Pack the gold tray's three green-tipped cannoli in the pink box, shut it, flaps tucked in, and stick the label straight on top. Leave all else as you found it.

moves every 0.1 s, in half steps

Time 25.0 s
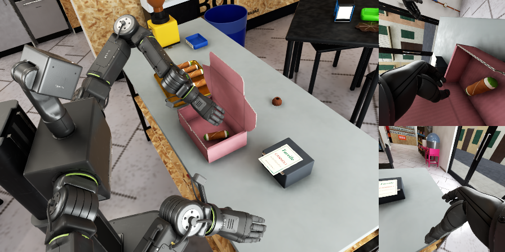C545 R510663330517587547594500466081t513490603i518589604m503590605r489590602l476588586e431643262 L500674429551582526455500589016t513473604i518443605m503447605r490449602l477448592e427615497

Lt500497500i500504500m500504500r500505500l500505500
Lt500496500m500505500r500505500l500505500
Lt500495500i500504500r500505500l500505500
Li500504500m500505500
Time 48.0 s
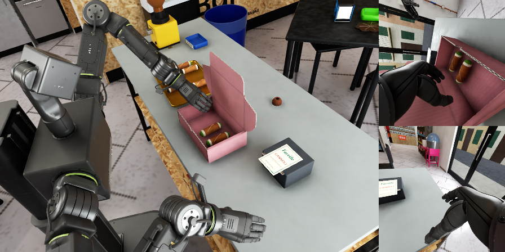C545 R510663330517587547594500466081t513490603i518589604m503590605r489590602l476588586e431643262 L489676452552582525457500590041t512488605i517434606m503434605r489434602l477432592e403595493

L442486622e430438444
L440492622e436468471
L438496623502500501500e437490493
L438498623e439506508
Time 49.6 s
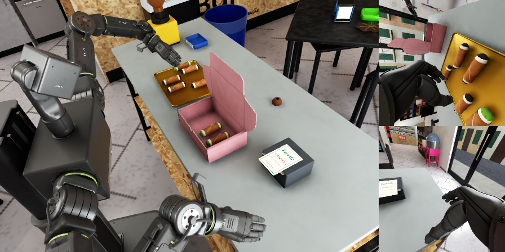C545 R510663330517587547594500466081t513490603i518589604m503590605r489590602l476588586e431643262 L459679540553582523460501591041t512488605i517434606m503434605r489434602l477432592e381611506

L519544611502500501500
L516538595
L507526563
L500514532
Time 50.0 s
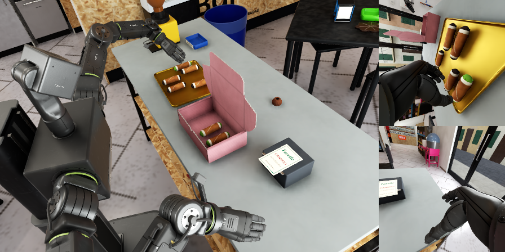C545 R510663331517587547594500466081t513490603i518589604m503590605r489590602l476588586e431643262 L462686557553582522460501592041t512488605i517434606m503434605r489434602l477432592e391627513

hold
hold
hold
L502520501
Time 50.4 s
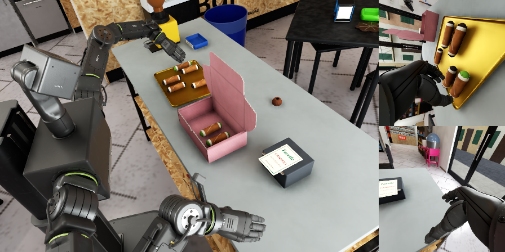C545 R510663330517587547594500466081t513490603i518589604m503590605r489590602l476588586e431643262 L462687559552582523460500592041t512488605i517434606m503434605r489434602l477432592e391628514

L508538502
L509548505
L507544504
L506538502
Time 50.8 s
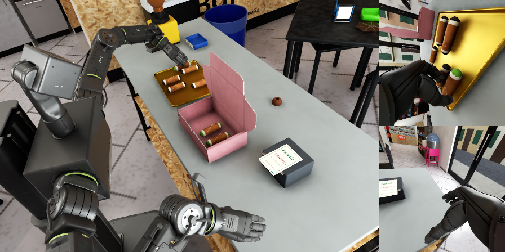C545 R510663331517587547594500466081t513490603i518589604m503590605r489590602l476588586e431643262 L464694560552582523460500592041t512488605i517434606m503434605r489434602l477432592e394633515

L506532502
L504520501
hold
L499502497
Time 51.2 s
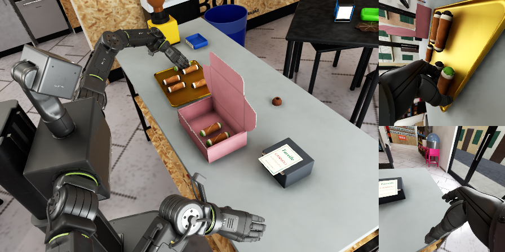C545 R510663330517587547594500466081t513490603i518589604m503590605r489590602l476588586e431643262 L465698560552582523460500591041t512488605i517434606m503434605r489434602l477432592e396636515

hold
hold
Lt501497500i500503500m500503500r500503500l500501500
Lt501495500i500505500m500505500r500505500l500503500
Li500506500m500505500r500505500
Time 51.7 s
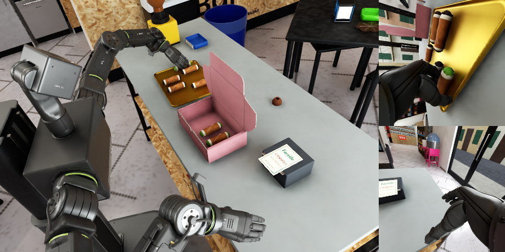C545 R510663330517587547594500466081t513490603i518589604m503590605r489590602l476588586e431643262 L465699560552582523459500591038t511487605i517436606m503436605r489436602l477433592e396636515

Lt501494500i500507500m500505500r500506500l500503500
Li500507500m500505500r500506500l500503500
Lt502499500i500507500m500505500r500506500l500503500
Li500507500m500505500r500506500l500504500
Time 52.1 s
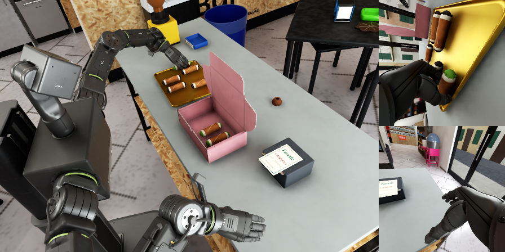C545 R510663330517587547594500466081t513490603i518589604m503590605r489590602l476588586e431643262 L465699560552582524459500591029t511485605i517444606m503443605r489443602l477437592e396636515

Li500507500m500505500r500506500
Li500503500m500505500r500506500l500504500
Li500501499m500505500r500506500l500505500
Lm500506500r500506500
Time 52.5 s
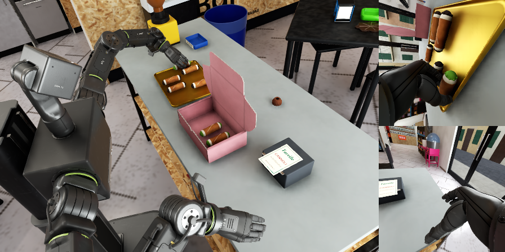C545 R510663330517587547594500466081t513490603i518589604m503590605r489590602l476588586e431643262 L465699560552582524459500591027t511487605i517448606m503448606r489450603l477442592e396636515

Lt501494499i500506498m500501499r500505500l500507500
Lt502489498i500508498l500510500
Lt502488498m500501498
Li500506499r501502499
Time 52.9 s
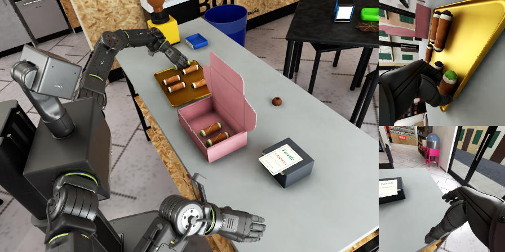C545 R510663330517587547594500466081t513490603i518589604m503590605r489590602l476588586e431643262 L465699560552582523460500591025t511487604i518449605m503448605r489454603l476450592e396636515

hold
hold
hold
L499492497
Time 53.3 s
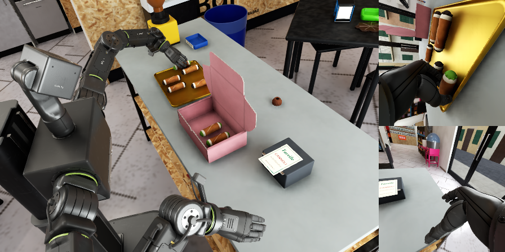C545 R510663330517587547594500466081t513490603i518589604m503590605r489590602l476588586e431643262 L465698560552582523460500591024t511486604i518449606m503449605r489454603l477453592e396636515

L499480497
L499456496t501491499
L497434491t500492499m500501500
L493422477e472444489
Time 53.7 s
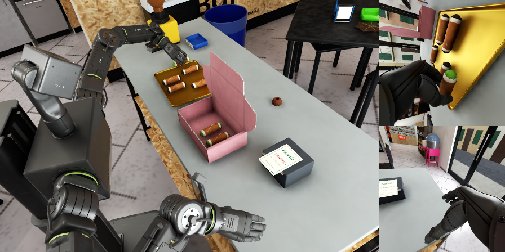C545 R510663331517587547594500466081t513490603i518589604m503590605r489590602l476588586e431643262 L465691559552582523460500591025t512486604i518449606m503448605r490454603l477453592e394633514

L489424457e459430483
L481434427e441414473
L473448401t500491499e432406464
L467458387500498500500t500490499i499507498
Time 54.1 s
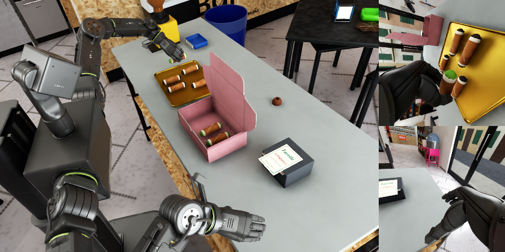C545 R510663331517587547594500466081t513490603i518589604m503590605r489590602l476588586e431643262 L462680546553582524459500591025t512486604i518449606m503448605r490455602l477454592e385618510

L467464378
L476468377498498499500
L488472374
L501478372497498501500
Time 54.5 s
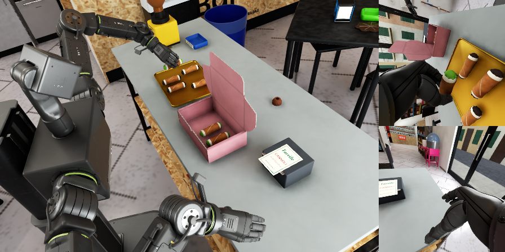C545 R510663330517587547594500466081t513490603i518589604m503590605r489590602l476588586e431643262 L458675525552581525457500591024t512486605i517449606m503448605r490455602l477454592e374604501

L513482372
L527488374
L539492376
L549498379
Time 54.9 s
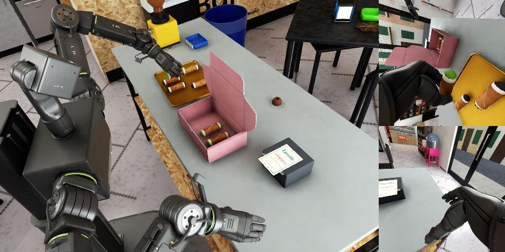C545 R510663330517587547594500466081t513490603i518589604m503590605r489590602l476588586e431643262 L464673503551582525457500590024t512486605i517449606m503448605r490455602l477454592e373597495

L553500380500500500500
L554502383
L555500381
L557500382499500497500
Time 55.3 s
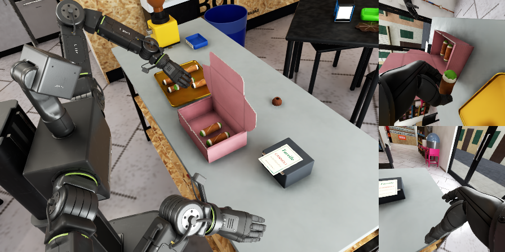C545 R510663330517587547594500466081t513490603i518589604m503590605r489590602l476588586e431643262 L472673485551582526456499590024t512486605i517449606m503448605r490455602l477454592e381593493

L557500382
L556502383
L553502385
L549502392
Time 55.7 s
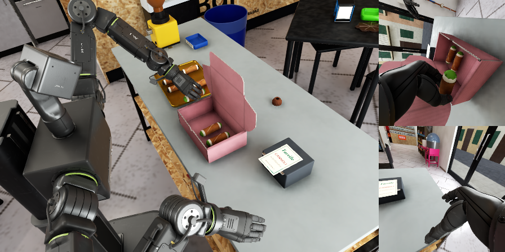C545 R510663330517587547594500466081t513490603i518589604m503590605r489590602l476588586e431643262 L483673465551582527455499589024t512486605i517449606m503448605r490455602l477454592e395591491

L542500408t499490498i500508497m501502499
L528500440
hold
L503500490498500499500
